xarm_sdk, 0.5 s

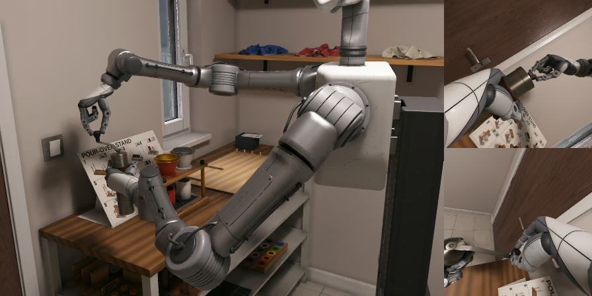R 815 -13 1254, -7 2 -100, 77 64 -4, 7, tips 16 35 134, 17 67 135, 7 48 68, -11 47 60. L 715 -2 1161, 33 -93 16, -93 -35 -8, 0, tips 18 -41 121, 22 -45 100, 6 -33 92, -9 -28 81. Base. Camera 35 1105 1564, 30 -91 -27, -95 -31 -1
right.set_servo_cartesian([814.9, -13.0, 1254.1, -177.7, -3.3, 129.9])
right.set_gripper_position(55)
right.move_thumb(16.0, 34.8, 133.6)
right.move_index(16.9, 67.3, 135.3)
right.move_middle(7.4, 48.3, 67.8)
right.move_ring(-10.7, 46.7, 60.5)
left.set_servo_cartesian([715.1, -1.5, 1160.8, -25.8, -79.4, 135.9])
left.set_gripper_position(0)
left.move_thumb(18.2, -41.2, 121.0)
left.move_index(22.1, -45.2, 99.5)
left.move_middle(5.7, -33.2, 91.7)
left.move_ring(-9.0, -28.0, 80.5)
base.move(0.0, 0.0, 0.0)

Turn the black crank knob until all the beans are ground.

right.set_servo_cartesian([745.5, -68.6, 1257.1, -177.3, -3.7, 129.9])
right.set_gripper_position(0)
right.move_thumb(16.0, 51.4, 127.6)
right.move_index(19.6, 50.6, 130.0)
right.move_middle(7.4, 47.6, 68.3)
right.move_ring(-10.7, 46.0, 60.8)
left.set_servo_cartesian([714.6, -1.2, 1163.5, -29.9, -78.9, 140.6])
left.move_thumb(27.7, -86.1, 97.4)
left.move_index(20.2, -47.8, 57.0)
left.move_middle(5.2, -43.6, 56.9)
left.move_ring(-7.3, -44.3, 51.0)
base.move(0.0, 0.2, 0.0)
